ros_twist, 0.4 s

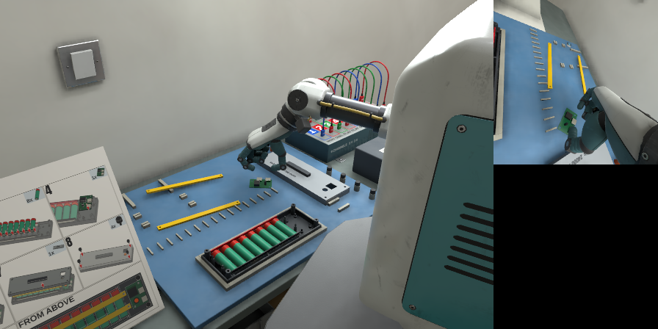R 445 -435 52, 0 0 -100, 89 46 0, 23, tips 16 20 107, 16 73 108, 7 43 75, -10 40 67, -21 39 60. Base. Camera 16 325 595, 45 -73 -51, -85 -52 -1

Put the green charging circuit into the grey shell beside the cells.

twist: {linear: {x: 0.005, y: 0.003, z: -0.009}, angular: {x: 0.00, y: 0.00, z: -0.01}}
gripper: {position: 0.023}
thumb: {thumb_x: 0.000, thumb_y: 0.000, thumb_z: 0.000}
index: {index_x: 0.000, index_y: 0.000, index_z: 0.000}
middle: {middle_x: 0.000, middle_y: 0.000, middle_z: 0.000}
ring: {ring_x: 0.000, ring_y: 0.000, ring_z: 0.000}
little: {little_x: 0.000, little_y: 0.000, little_z: 0.000}
cmd_vel: {linear: {x: 0.000, y: 0.000}, angular: {z: 0.000}}
